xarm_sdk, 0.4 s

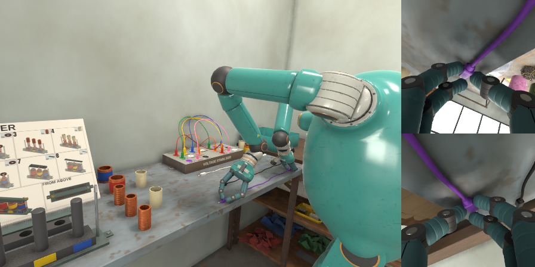R 313 -242 18, 3 -68 -73, 90 -30 31, 4, tips 0 -10 144, 12 14 147, -12 8 147. L 311 263 18, 4 69 -72, -90 -28 -32, 4, tips 0 11 144, 12 -13 147, -12 -8 147. Base. Camera -166 860 411, 71 -67 -21, -68 -73 5
right.set_servo_cartesian([313.4, -241.7, 18.4, 156.9, 37.3, 57.2])
right.set_gripper_position(28)
right.move_thumb(0.0, -10.3, 144.4)
right.move_index(11.5, 14.1, 146.8)
right.move_middle(-11.5, 7.8, 146.8)
left.set_servo_cartesian([310.9, 263.1, 17.9, -155.9, 37.5, -57.3])
left.set_gripper_position(27)
left.move_thumb(0.0, 10.6, 143.8)
left.move_index(11.5, -13.4, 146.6)
left.move_middle(-11.5, -7.7, 146.7)
base.move(0.0, 0.0, 0.0)

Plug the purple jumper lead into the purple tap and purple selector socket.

right.set_servo_cartesian([316.2, -242.3, 17.4, 156.7, 37.0, 57.2])
right.set_gripper_position(0)
right.move_thumb(0.0, 21.2, 123.3)
right.move_index(11.5, -15.5, 131.8)
right.move_middle(-11.5, -17.8, 131.1)
left.set_servo_cartesian([313.7, 264.0, 12.7, -156.1, 37.2, -57.5])
left.set_gripper_position(0)
left.move_thumb(0.0, -19.9, 124.6)
left.move_index(11.5, 15.2, 132.3)
left.move_middle(-11.5, 17.8, 132.0)
